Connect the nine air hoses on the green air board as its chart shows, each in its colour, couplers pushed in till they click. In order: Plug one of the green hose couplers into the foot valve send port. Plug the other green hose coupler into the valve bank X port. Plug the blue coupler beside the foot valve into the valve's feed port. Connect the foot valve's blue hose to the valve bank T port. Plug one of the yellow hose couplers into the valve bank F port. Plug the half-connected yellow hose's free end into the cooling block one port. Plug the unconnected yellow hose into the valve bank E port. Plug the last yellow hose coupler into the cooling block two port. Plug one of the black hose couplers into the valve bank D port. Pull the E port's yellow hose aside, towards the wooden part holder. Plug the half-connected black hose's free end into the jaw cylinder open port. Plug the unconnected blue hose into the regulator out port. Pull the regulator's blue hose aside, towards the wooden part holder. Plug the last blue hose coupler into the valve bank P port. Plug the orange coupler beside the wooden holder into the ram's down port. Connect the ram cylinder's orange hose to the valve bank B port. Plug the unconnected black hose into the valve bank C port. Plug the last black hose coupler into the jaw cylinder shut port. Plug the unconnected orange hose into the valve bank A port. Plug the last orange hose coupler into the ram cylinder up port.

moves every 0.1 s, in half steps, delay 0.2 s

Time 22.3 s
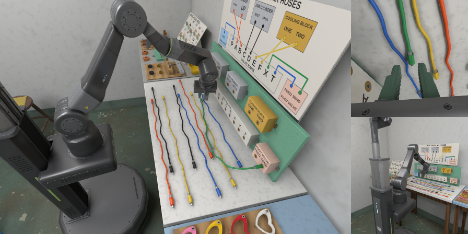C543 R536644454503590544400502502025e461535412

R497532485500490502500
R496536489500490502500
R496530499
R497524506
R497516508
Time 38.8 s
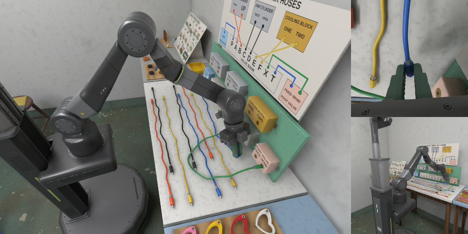C543 R560645359524594476580495560012e469538386

R485454503501464504500
R489454502499464504500
R493456503500462502500
R495458503498462500500
R497464504496464499500
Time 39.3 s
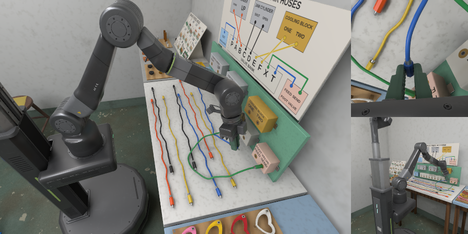C543 R557633360527595486555496583012e461531384

R504472503496464497500
R508488499497464495500
R509502495495464493500
R510516492495464491500
R510526488498466489500
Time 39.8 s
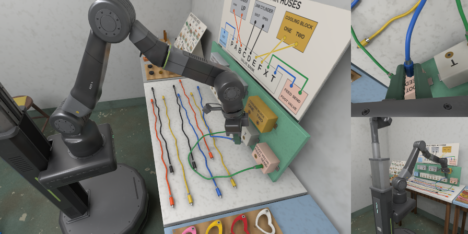C543 R558627360533594494524498597012e458529382

R509534481498466489500
R508538475498464489500
R511540473499466492500
R517538475501472494500
R527528486501482496500
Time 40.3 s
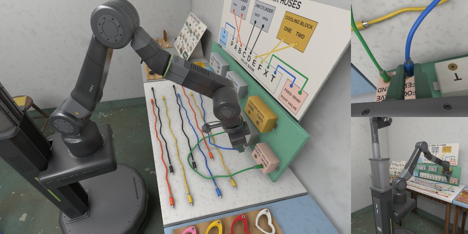C543 R561636355542591504491500600012e463533376

R531518497500490498500
R518508503
hold
R498496502
hold
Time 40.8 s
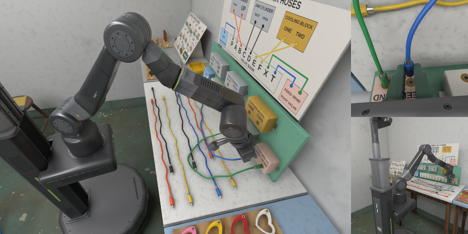C543 R567642353543590510479499598012e468538374

hold
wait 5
R504498503
R508498503
R510498504498500502500
R508496503
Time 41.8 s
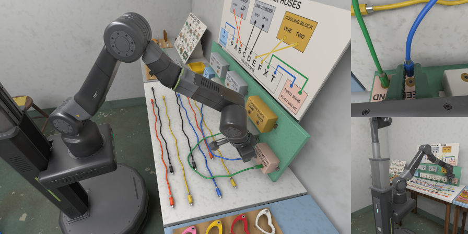C543 R568642353543590510479499598012e469538374

R510496504
R510498504
R510498504
R510498504
R510498504
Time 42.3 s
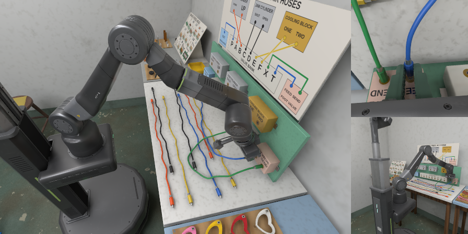C543 R571642354543590509479500598012e471540374

R508498503
R511496504
R513496504
R517496505
R519496505
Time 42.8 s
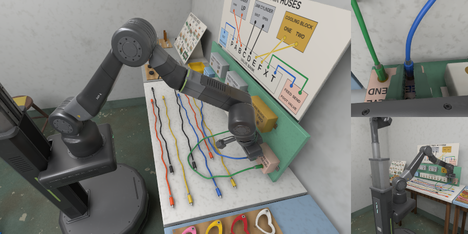C543 R573642354541591509479500598012e473542374

R521496506
R519496505
R525496506
R500498502501500496500
hold
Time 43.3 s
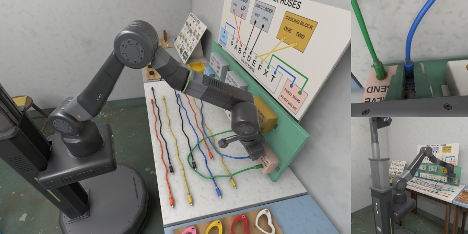C543 R574642354540591509479500598012e474543375

hold
R502498502
hold
hold
R498498502500500500500
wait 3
